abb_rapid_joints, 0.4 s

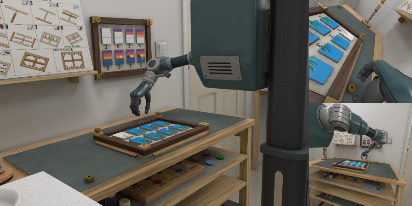R joints 76 43 -90 63 122 -64 -77, 613 -185 68, 0 1 -100, 9 100 1, 35, tips 15 22 124, 23 72 126, 6 72 126, -10 40 66, -22 39 59. Torso joints 700. Base. Camera -318 698 357, 68 -71 -19, -73 -69 -4
MoveAbsJ [76.1,42.7,-89.7,62.8,122.3,-64.2,-76.8], vmax, fine, tool0;
g_MoveTo 34.9;
Set_thumb [14.7,22.0,124.4];
Set_index [23.3,71.9,125.7];
Set_middle [6.4,71.8,125.5];
Set_ring [-10.0,39.8,65.8];
Set_little [-21.6,39.1,59.4];
Set_torso [700.0];
Set_base [0.0,0.0,0.0];

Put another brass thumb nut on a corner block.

MoveAbsJ [75.2,40.0,-89.1,58.4,122.6,-67.9,-82.8], vmax, fine, tool0;
g_MoveTo 35.1;
Set_thumb [14.8,22.1,124.4];
Set_middle [6.3,71.9,125.5];
Set_ring [-10.0,39.8,66.0];
Set_little [-21.4,38.7,59.0];
